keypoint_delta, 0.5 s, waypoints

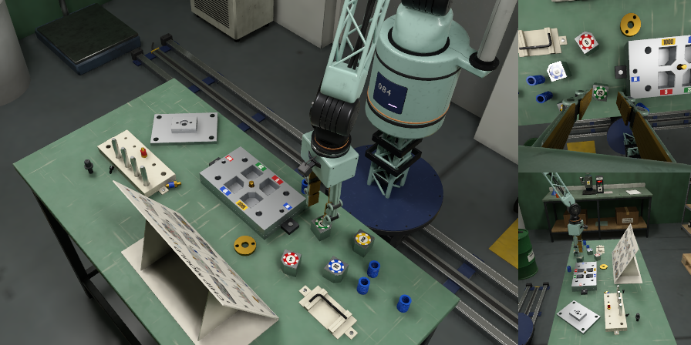R 148 1101 850, -1 100 1, -48 -1 87, 64. Base. Camera 1198, -1 75 66, 100 1 0

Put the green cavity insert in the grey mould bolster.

R509512494504499498504501498 B500500500
